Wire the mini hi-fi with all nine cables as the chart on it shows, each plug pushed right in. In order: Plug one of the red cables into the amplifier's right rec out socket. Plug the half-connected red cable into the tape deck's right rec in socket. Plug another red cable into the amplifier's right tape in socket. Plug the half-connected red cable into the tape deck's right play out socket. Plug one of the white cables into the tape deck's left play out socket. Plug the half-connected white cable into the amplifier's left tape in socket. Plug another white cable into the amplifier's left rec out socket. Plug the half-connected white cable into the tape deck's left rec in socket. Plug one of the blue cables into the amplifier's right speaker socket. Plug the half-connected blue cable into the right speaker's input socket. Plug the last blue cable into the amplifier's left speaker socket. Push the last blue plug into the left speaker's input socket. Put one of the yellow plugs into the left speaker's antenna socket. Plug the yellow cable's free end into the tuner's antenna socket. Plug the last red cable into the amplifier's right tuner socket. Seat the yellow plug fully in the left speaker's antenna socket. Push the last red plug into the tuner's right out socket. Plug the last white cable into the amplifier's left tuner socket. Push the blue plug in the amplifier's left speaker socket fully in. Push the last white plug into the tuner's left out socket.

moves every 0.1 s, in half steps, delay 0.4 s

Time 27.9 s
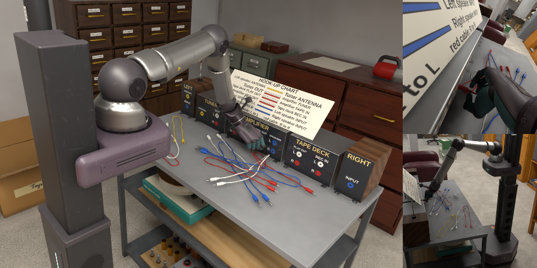C528 R572666551523595521568499427006t517532606i518562608m506543569r490541559l479539554e517549508

Rr500500502
Rr500499501l500500502
Rr500499501
R501500496
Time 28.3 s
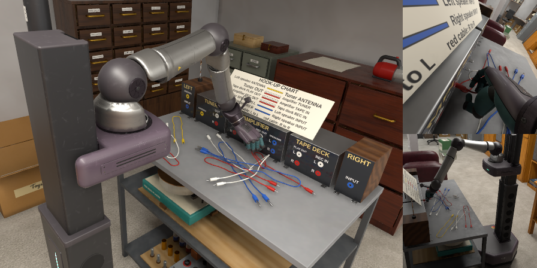C528 R571666550521596519569499428007t517531606i518563608m506543574r490541564l478539557e517548508

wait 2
R501498499t500505500i500495500
R501500499
R501500499500502503500i501495500
Ri501494500
Ri501494500
